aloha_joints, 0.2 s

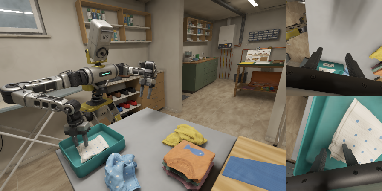R joints 94 91 -112 121 80 -75 92, 312 -391 29, 0 0 -100, 87 49 0, 42. L joints 76 28 -64 98 91 -94 -32, 433 37 171, -6 -34 -94, 98 -18 0, 60. Torso joints 339. Base. Camera 926 -660 460, -56 77 -31, 82 56 -7
[1.335, 0.486, -1.114, 1.710, 1.596, -1.642, -0.561, 0.55, 1.645, 1.580, -1.956, 2.115, 1.402, -1.310, 1.611, 0.38, 0.339, 0.000, 0.000, 0.000]

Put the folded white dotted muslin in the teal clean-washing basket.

[1.335, 0.487, -1.114, 1.711, 1.596, -1.642, -0.561, 0.55, 1.669, 1.601, -1.918, 2.133, 1.430, -1.366, 1.600, 0.38, 0.339, 0.000, 0.000, 0.000]
